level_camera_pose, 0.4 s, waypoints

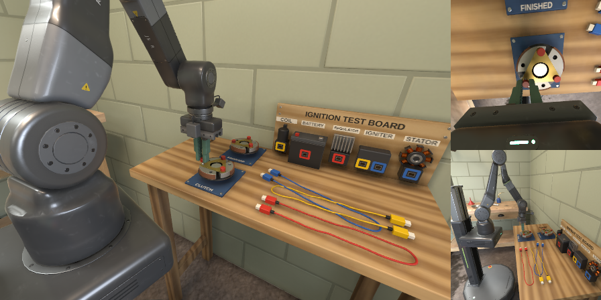R -66 280 541, 0 100 0, 87 0 -50, 14. Camera 354, 0 43 90, 100 -1 0
R483570385500600500587500450014

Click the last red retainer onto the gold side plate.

R484572385500600500587500450000
